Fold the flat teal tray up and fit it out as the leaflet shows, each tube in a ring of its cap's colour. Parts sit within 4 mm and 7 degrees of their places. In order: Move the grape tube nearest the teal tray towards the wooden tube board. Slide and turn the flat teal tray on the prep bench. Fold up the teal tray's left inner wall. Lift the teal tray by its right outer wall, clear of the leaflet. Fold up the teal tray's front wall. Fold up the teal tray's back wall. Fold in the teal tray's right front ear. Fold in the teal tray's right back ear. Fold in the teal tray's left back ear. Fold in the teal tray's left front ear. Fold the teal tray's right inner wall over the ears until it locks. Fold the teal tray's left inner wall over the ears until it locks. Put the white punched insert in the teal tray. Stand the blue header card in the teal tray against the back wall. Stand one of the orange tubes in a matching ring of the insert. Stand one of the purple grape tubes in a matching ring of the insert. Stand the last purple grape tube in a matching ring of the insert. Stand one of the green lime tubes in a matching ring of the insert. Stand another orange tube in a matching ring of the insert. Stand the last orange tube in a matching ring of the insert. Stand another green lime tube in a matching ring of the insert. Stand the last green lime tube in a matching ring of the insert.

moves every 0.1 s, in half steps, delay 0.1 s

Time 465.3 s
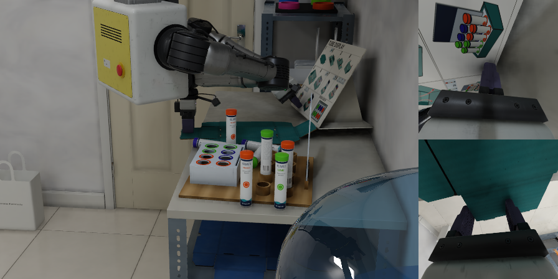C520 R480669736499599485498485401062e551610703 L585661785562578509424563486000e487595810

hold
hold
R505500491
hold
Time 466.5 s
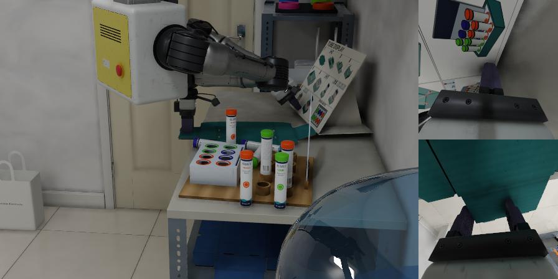C520 R480669737499599485498485401063e551610703 L585662784561579509423562486000e487595810

hold
hold
hold
hold
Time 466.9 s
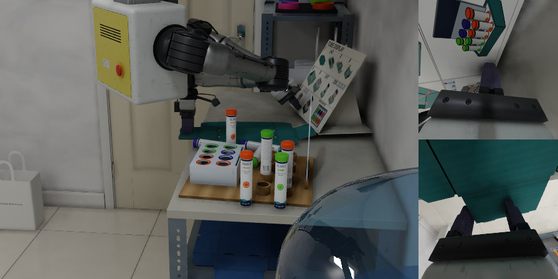C520 R480669737499599485498485401063e551610703 L585662785561579509423562486000e487595810

hold
hold
hold
hold
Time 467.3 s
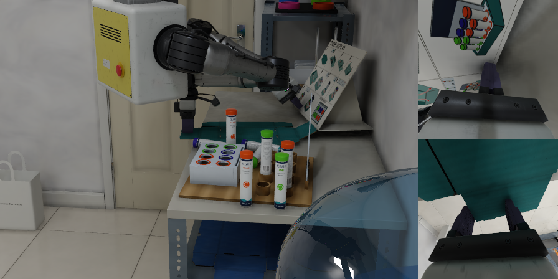C520 R480669737499599485498485401062e551610703 L586661785562578509423563486000e487595810

hold
R506500494
hold
hold
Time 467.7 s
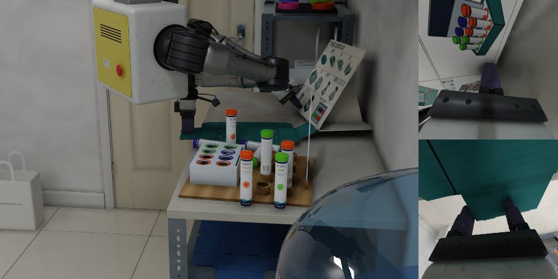C520 R480669737499599485498485401063e551610703 L586662785562578509423562485000e487595810

hold
hold
hold
L515510509
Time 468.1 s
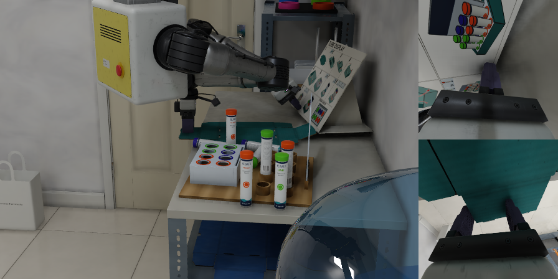C520 R480669737499599486498486401063e551610703 L585662785561579509423562486000e487595810

L516510512
L516510512
R505502489 L518510513
L518510516
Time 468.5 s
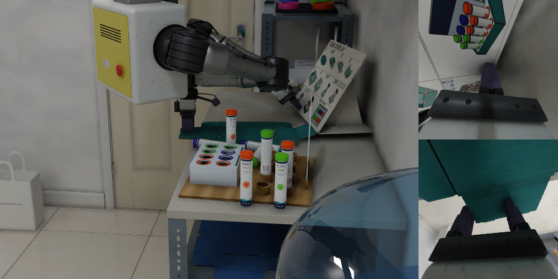C520 R480669737499599486499486401063e551610703 L586662785561579509423562486000e488595810

hold
hold
hold
hold
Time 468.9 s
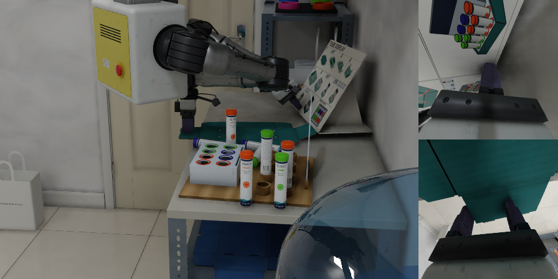C520 R481669737500599485499485401063e551610703 L586662785561579508423562486000e487595810

R506500499500500500500 L507500500500498500510
L506500499500498500505
hold
hold
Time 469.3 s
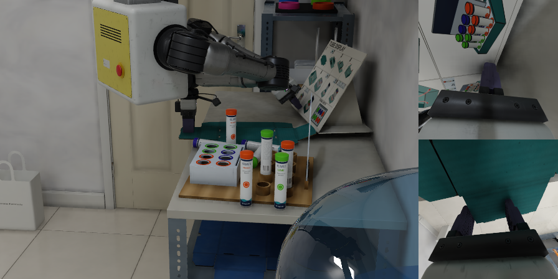C520 R481669737500599485499485401062e551609703 L586661785561579507422562486000e487595810

L509504505
hold
hold
hold
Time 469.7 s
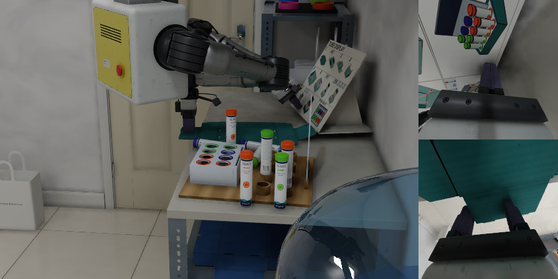C520 R481669737500599486499486401062e551609703 L586661784562579507423562486000e487595810

hold
hold
hold
hold
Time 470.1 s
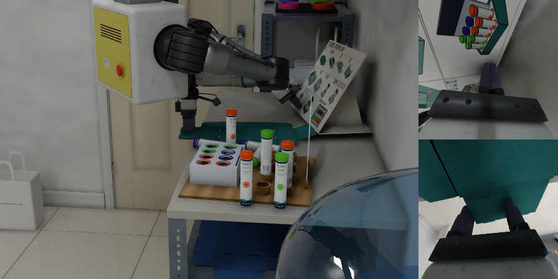C520 R481669737500599486499486401062e551609703 L586661784561579507423562486000e487595810

hold
hold
hold
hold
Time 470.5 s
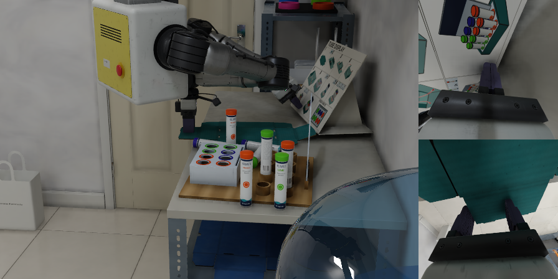C520 R481669737500599486499486401062e551609703 L586661784562578507423562486000e487595810

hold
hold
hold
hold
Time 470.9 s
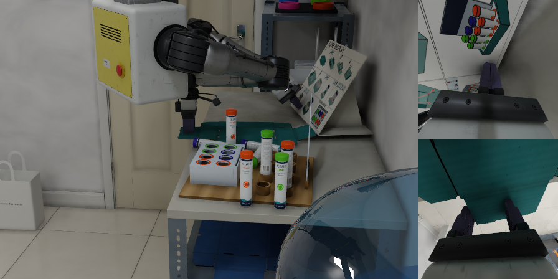C520 R481669737500599486499486401062e551609703 L586661784562579507423562486000e487595810

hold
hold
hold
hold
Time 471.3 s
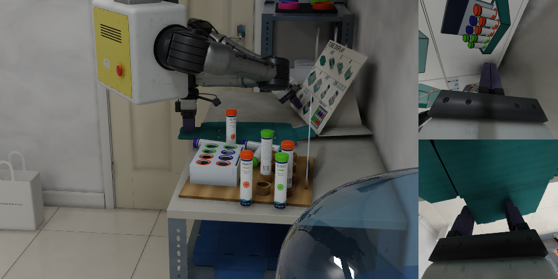C520 R481669737500599485499485401062e551609703 L586661784562578507423562486000e487595810

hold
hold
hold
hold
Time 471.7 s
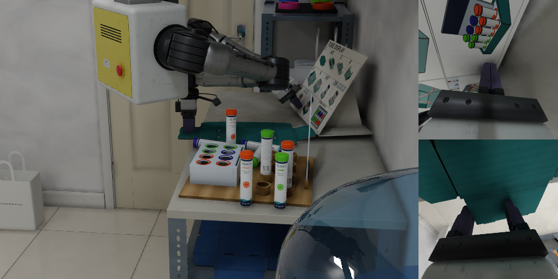C520 R481669737500599485499485401062e551609703 L586661784562578507423562486000e487595810

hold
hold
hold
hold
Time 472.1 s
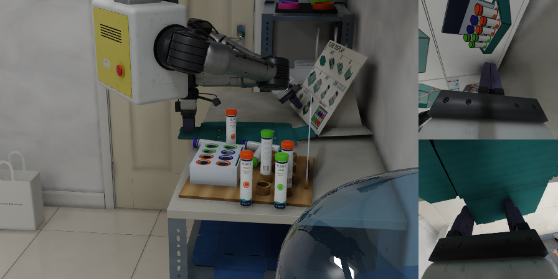C520 R481669737500599485499485401062e551609703 L586661785562578507423562486000e487595810

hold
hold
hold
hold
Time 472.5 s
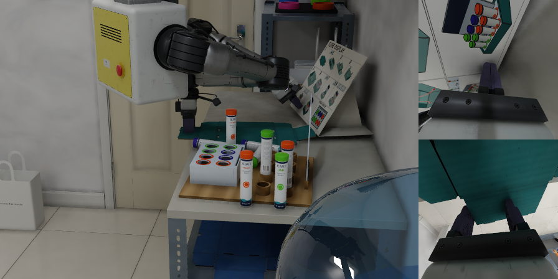C520 R481669737500599485499485401062e551609703 L586661785562578507423562486000e487595810

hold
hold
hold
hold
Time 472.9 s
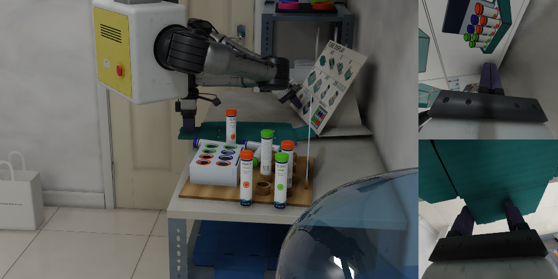C520 R481669737500599486499486401062e551609703 L586661785562578507423562486000e487595810

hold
R501500494
hold
hold
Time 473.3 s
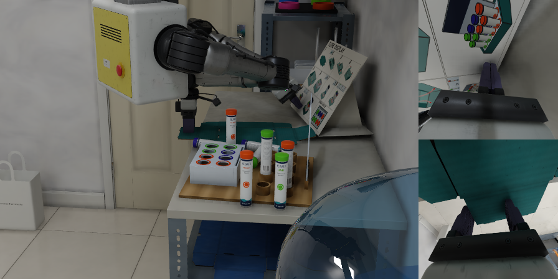C520 R481669737500599485499485401062e551609703 L586661785562578507423562486000e487595810

hold
hold
hold
hold
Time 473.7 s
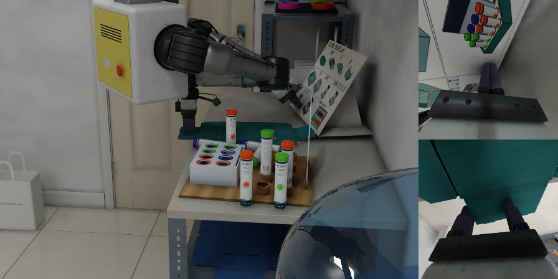C520 R481669737500599485499485401062e551609703 L586661784562578507423562486000e487595810

hold
hold
hold
hold
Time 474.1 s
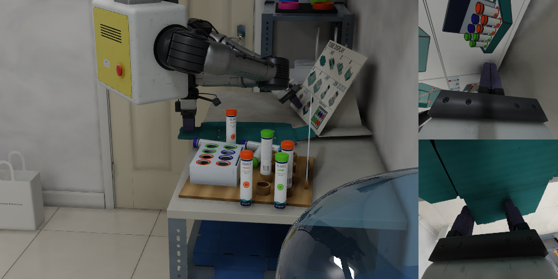C520 R481669737500599485499485401062e551609703 L586661785562578507423562486000e487595810

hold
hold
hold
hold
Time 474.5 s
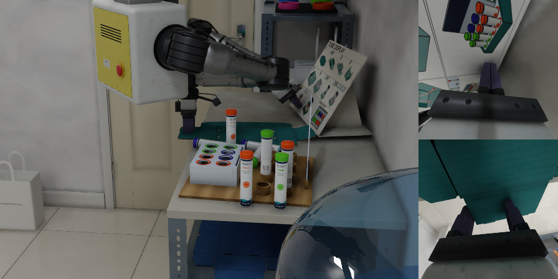C520 R481669737499599485499485401062e551609703 L586661784562578507423562486000e487595810

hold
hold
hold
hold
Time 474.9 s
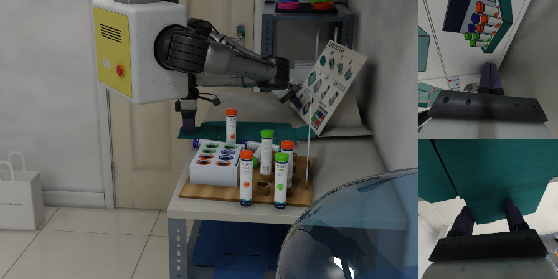C520 R481669737499599485499485401062e551609703 L586660784562578507423562486000e487595810

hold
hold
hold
L506508506
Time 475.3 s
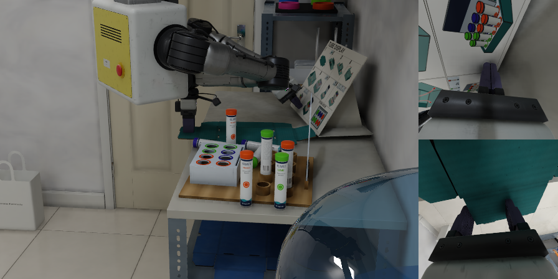C520 R481669737500599485499485401062e551609703 L586661785562578507423562486000e487595810

R504500493 L507506507
L506504506
R506500494 L507504507
L507502507
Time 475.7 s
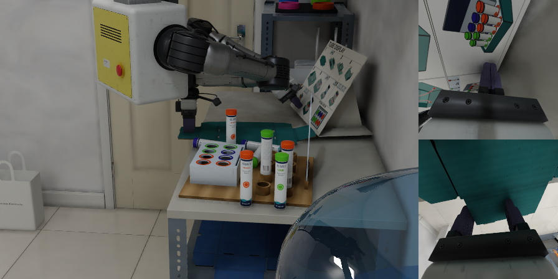C520 R481669737500599485499485401062e552609703 L586660785562578507423562486000e487595810

R505502496
R505502496 L506502506
R503500495 L506504506
hold
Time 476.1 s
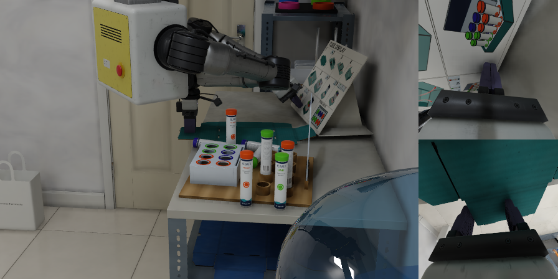C520 R482669737500599485499485401061e552609703 L586660785561579507423562486000e487594810

hold
hold
hold
hold
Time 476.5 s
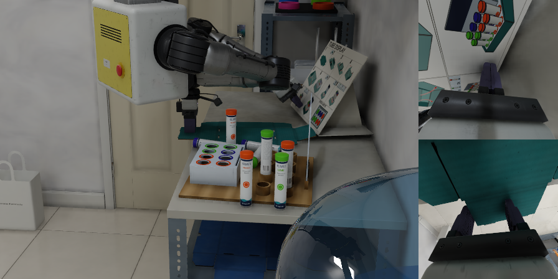C520 R482669737500599486499486401061e552609703 L586660785562578507423562486000e487594810

hold
hold
hold
hold
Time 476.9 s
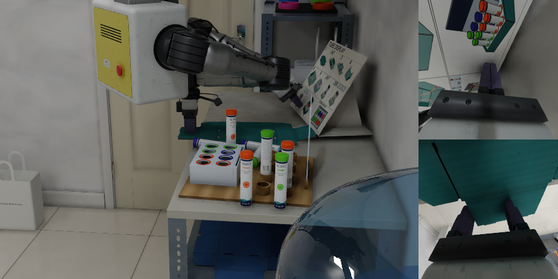C520 R482669737500599485499485401061e552609703 L586660785562579507423562486000e487594810

hold
hold
hold
hold
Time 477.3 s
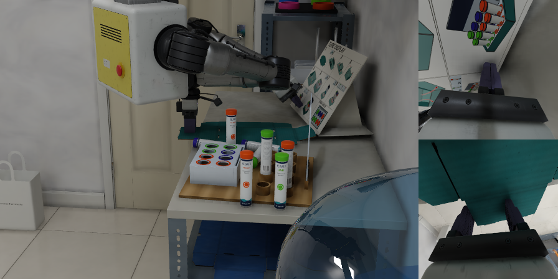C520 R482669737500599485499485401062e552609703 L586660785562578507423562486000e487594810

hold
hold
R503500495 L506506506
R505498496 L506502506
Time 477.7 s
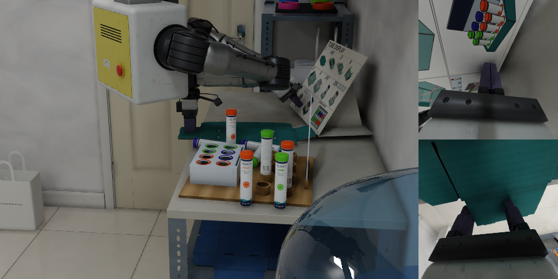C520 R482669737500599485499485401062e552609703 L586660785562578507423562486000e487594810

R506498494 L506502506
R506498494 L506502506
R505498496 L507502507
R505498496 L506500509
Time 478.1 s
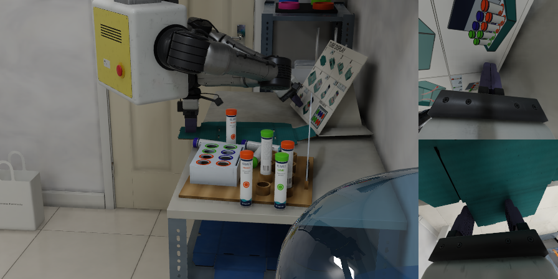C520 R483668737500599485499485401061e553609702 L586659785561579507423562486000e487594810

L506502506503498499500
hold
hold
hold
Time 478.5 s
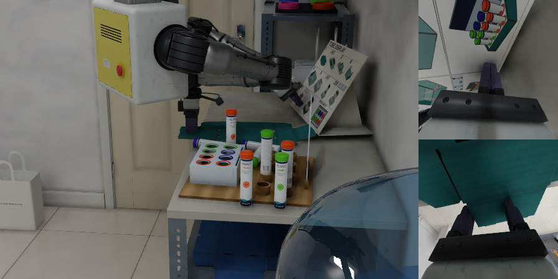C520 R483668737500599485499485401061e553609702 L587659786562578507423562486000e487594810

L504504505
hold
hold
hold
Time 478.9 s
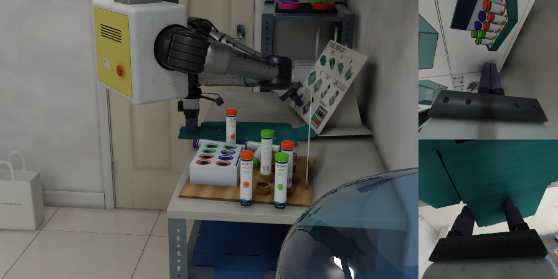C520 R483668737500599485499485401061e553609702 L587658786562578507423562486000e487594811

hold
hold
hold
hold
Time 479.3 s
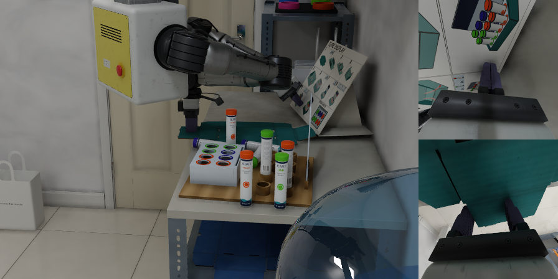C520 R483668737500599485499485401061e553609702 L587658786562578507423562486000e487594811

hold
hold
hold
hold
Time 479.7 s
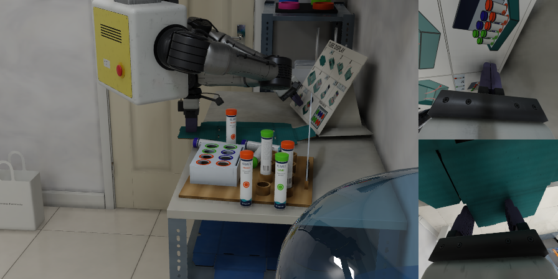C520 R483668737500599485499485401061e553609702 L587658786562578507423562486000e487594811

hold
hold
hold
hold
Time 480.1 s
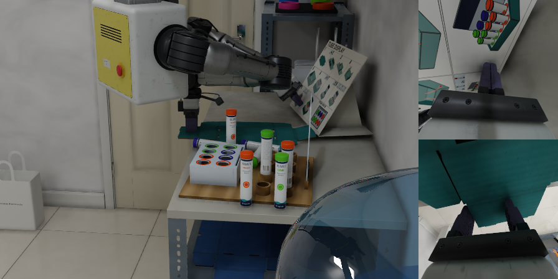C520 R483668737500599485499485401061e553609702 L587658786562578507423562486000e487594811

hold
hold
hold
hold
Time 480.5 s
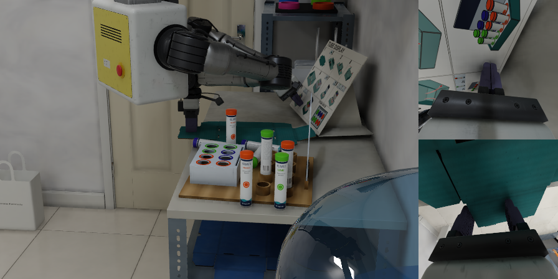C520 R483668737500599485499485401061e553609702 L587658786562578507423562486000e487594811

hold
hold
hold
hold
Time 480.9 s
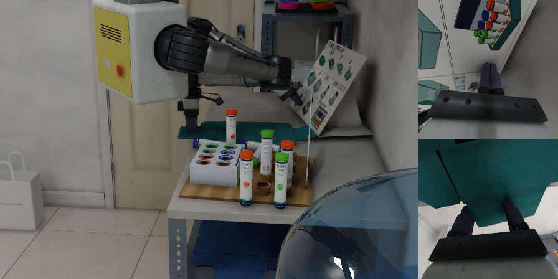C520 R483668737500599485499485401062e553609702 L587658786562578508423562486000e487594811

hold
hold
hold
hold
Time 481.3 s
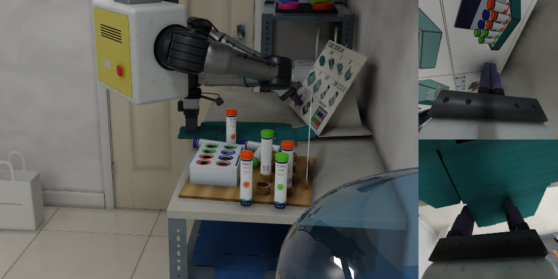C520 R483668737500599486499486401061e553609702 L587658786562578507423563486000e487594811

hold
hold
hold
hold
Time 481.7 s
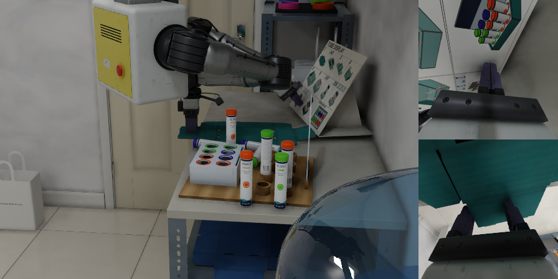C520 R483668737500599485499485401061e553609702 L587658786562578508423562486000e487594811

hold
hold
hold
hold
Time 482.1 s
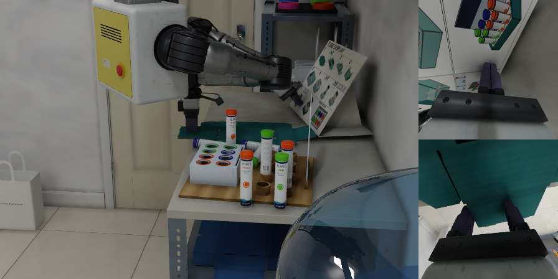C520 R483668737500599485499485401061e553609702 L587658786562578507423562486000e487594811

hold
R501500503 L496508502
R500498512 L488510500
R498498515 L484510499
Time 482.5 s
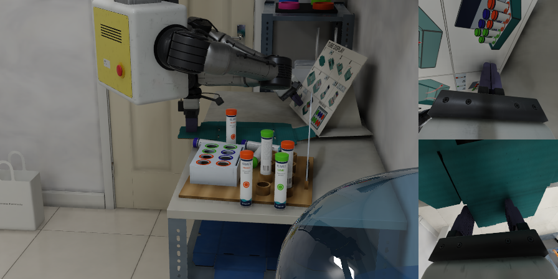C520 R484668737500599485499485401061e552609702 L586658786562578508423563486000e486594811

R498500518 L479508499
R498500518 L479504496
R499500516 L480502497
R501500510
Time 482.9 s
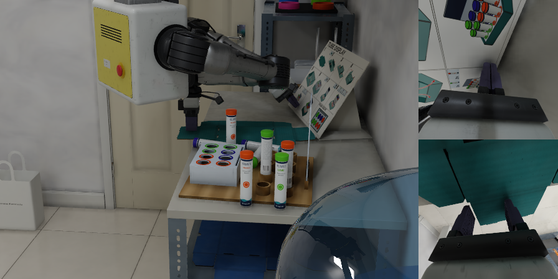C520 R483668741500599485499485401060e551609704 L582660785562578508423562486000e484595814

hold
hold
hold
hold
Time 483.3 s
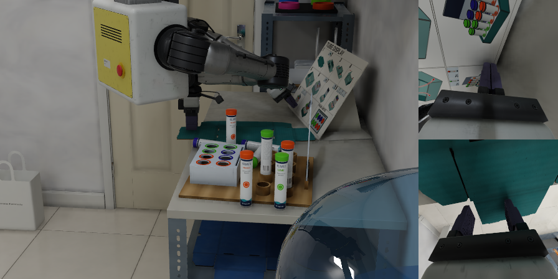C520 R483668742500599485499485401060e551608704 L581660785562578509423562486000e483594814

hold
R500494500e500492500 L500494500e500490500
R500480500e500478500 L500480500e500476500
R500464500e500462500 L500464500e500462500
